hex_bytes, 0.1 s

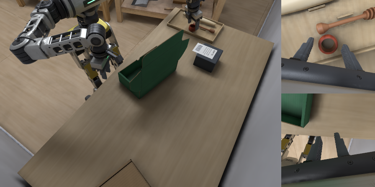R -153 636 515, 0 100 0, -28 0 -96, 30. L 333 752 1004, 23 96 12, 46 0 -89, 66. Base. Camera 1696, 0 84 54, 100 0 0

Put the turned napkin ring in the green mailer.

800800800800800800BB17E97FD84780080080065D800800800
